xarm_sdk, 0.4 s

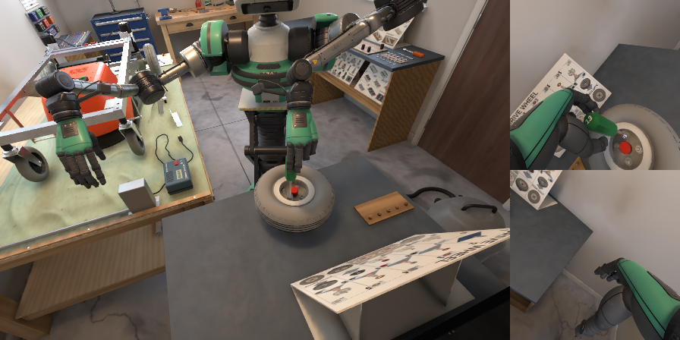R 584 -435 282, 0 0 -100, 89 46 0, 95, tips 15 -8 124, 21 102 126, 4 102 125, -12 103 122, -27 100 104. L 528 80 257, 0 -1 -100, -100 -7 0, 39, tips 15 -19 125, 24 -73 126, 6 -73 125, -10 -40 66, -21 -39 59. Base. Camera 1016 50 690, -72 -11 -69, -8 99 -7
right.set_servo_cartesian([583.7, -435.3, 281.5, 179.9, -0.1, 117.5])
right.set_gripper_position(843)
right.move_thumb(15.1, -8.4, 123.9)
right.move_index(20.8, 101.8, 125.5)
right.move_middle(4.1, 101.8, 125.2)
right.move_ring(-12.3, 102.7, 121.6)
right.move_little(-27.4, 100.5, 104.4)
left.set_servo_cartesian([527.9, 80.0, 257.4, 179.9, -0.8, -86.2])
left.set_gripper_position(348)
left.move_thumb(15.0, -19.2, 124.6)
left.move_index(24.0, -73.4, 125.7)
left.move_middle(6.2, -73.5, 125.3)
left.move_ring(-9.8, -40.1, 66.0)
left.move_little(-21.5, -39.1, 59.3)
base.move(0.0, 0.0, 0.0)

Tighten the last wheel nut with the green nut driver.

right.set_servo_cartesian([583.7, -435.9, 281.1, 179.8, -0.1, 117.5])
right.set_gripper_position(844)
right.move_thumb(14.8, -9.4, 124.2)
right.move_index(20.9, 102.4, 124.9)
right.move_middle(4.1, 101.6, 125.2)
right.move_little(-27.8, 101.9, 103.6)
left.set_servo_cartesian([528.1, 78.6, 257.1, 179.6, -0.8, -32.9])
left.set_gripper_position(352)
left.move_thumb(14.9, -18.9, 124.6)
left.move_middle(6.2, -73.5, 125.2)
left.move_ring(-9.8, -40.1, 66.2)
left.move_little(-21.4, -39.3, 59.8)
